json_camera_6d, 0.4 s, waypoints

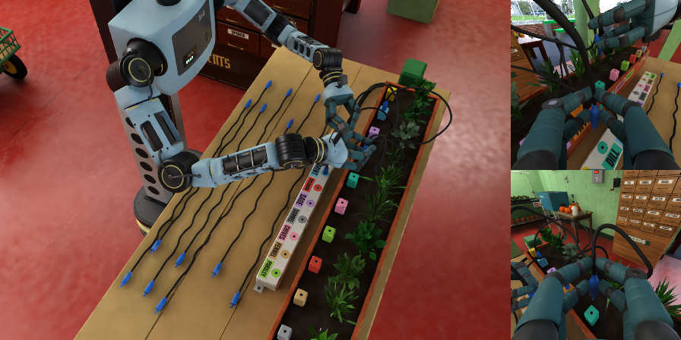R 283 -50 1211, 91 -2 42, 28 78 -56, 1, tips 18 -11 132, 19 7 131, -19 9 130, -19 -15 130. L 257 -120 1344, 20 94 -26, -98 17 -13, 0, tips 18 2 130, 19 -10 131, -19 -14 131, -19 10 131. Base. Camera 1202, 0 -59 -81
{"right": {"position": [0.283, -0.050, 1.211], "rotation": [0.317, -0.628, -0.711, 0.277, 0.778, -0.564], "gripper": 0.001, "thumb": [0.018, -0.011, 0.132], "index": [0.019, 0.007, 0.131], "middle": [-0.019, 0.009, 0.130], "ring": [-0.019, -0.015, 0.130]}, "left": {"position": [0.257, -0.120, 1.344], "rotation": [0.075, -0.283, -0.956, -0.977, 0.173, -0.128], "gripper": 0.000, "thumb": [0.018, 0.002, 0.130], "index": [0.019, -0.010, 0.131], "middle": [-0.019, -0.014, 0.131], "ring": [-0.019, 0.010, 0.131]}, "base": [0.000, 0.000, 0.000]}

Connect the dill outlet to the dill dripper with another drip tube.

{"right": {"position": [0.271, -0.029, 1.252], "rotation": [0.062, -0.616, -0.785, 0.323, 0.757, -0.568], "gripper": 0.000, "thumb": [0.018, 0.007, 0.124], "index": [0.019, -0.014, 0.120], "middle": [-0.019, -0.008, 0.121], "ring": [-0.019, 0.002, 0.122]}, "left": {"position": [0.236, -0.087, 1.401], "rotation": [-0.012, -0.534, -0.845, -0.961, 0.238, -0.137], "gripper": 0.000, "thumb": [0.018, -0.011, 0.123], "index": [0.019, 0.011, 0.120], "middle": [-0.019, 0.007, 0.122], "ring": [-0.019, -0.008, 0.121]}, "base": [0.000, 0.000, 0.000]}
